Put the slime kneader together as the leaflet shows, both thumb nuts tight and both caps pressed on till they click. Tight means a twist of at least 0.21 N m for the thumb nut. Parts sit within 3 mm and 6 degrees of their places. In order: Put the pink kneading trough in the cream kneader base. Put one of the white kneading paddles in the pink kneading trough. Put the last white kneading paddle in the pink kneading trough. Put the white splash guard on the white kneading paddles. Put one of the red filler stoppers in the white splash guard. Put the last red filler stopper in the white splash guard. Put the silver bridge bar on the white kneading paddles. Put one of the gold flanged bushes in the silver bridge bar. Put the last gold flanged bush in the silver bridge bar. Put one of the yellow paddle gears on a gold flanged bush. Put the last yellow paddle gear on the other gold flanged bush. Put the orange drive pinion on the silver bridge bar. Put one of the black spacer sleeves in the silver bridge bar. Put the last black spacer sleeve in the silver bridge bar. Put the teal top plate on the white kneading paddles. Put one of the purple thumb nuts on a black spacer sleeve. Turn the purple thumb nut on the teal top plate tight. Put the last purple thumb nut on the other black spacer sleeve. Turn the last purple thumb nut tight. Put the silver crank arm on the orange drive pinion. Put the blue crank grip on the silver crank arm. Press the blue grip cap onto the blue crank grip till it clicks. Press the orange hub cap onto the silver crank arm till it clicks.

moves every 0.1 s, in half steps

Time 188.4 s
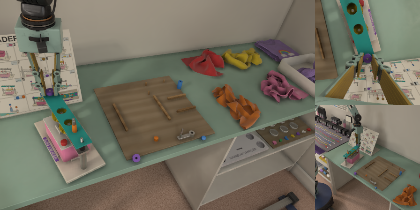C541 R427653429500600500402500479027e426465370

hold
hold
R500500500500498500500
R500500500500478500500
R500500500500444500500
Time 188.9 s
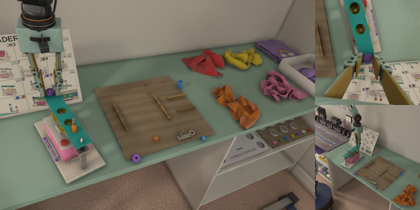C541 R427653428500600500405500469034e426465370

R500500500500422500500
R500500500500414500500
R500500500500414500500
R500500500500414500500
R500500500500414500500
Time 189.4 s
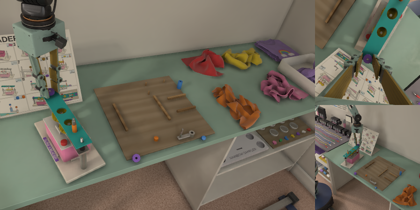C541 R427653428500600500453500412034e426465370

R500500500500414500500
R500500500500414500500
R500500500500414500500
R501500502500416500500
R501500502500416500500
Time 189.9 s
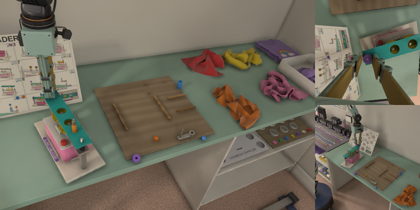C541 R427653429500600500528500404034e426465370

R500500500500414500500
R500500500500414500500
R500500500500414500500
R500500500500416500500
R500500500500416500500
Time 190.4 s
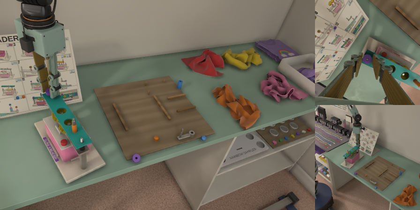C541 R427653429500600500587500450034e426465370

R500500500500416500500
R500500500500414500500
R500500500500414500500
R500500500500414500500
R500500500500416500500
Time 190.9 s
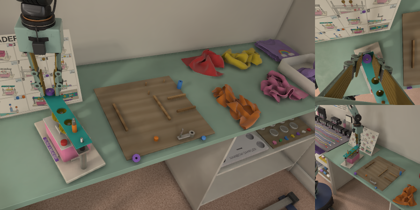C541 R427653429500600500597500525034e426465370

R500500500500416500500
R500500500500414500500
R500500500500414500500
R500500500500414500500
R500500500500416500500
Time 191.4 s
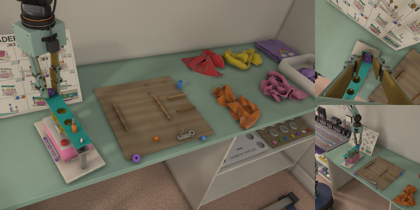C541 R427653429500600500552500585034e426465370

R500500500500416500500
R500500500500414500500
R500500500500414500500
R500500500500414500500
R500500500500414500500
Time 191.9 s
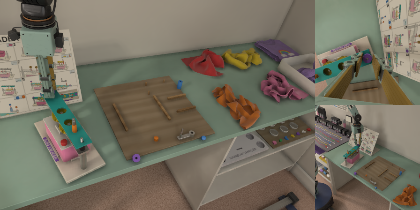C541 R427653429500600500478500598034e426465370

R500500500500414500500
R500500500500416500500
R500500500500416500500
R500500500500418500466
R500500500500446500500
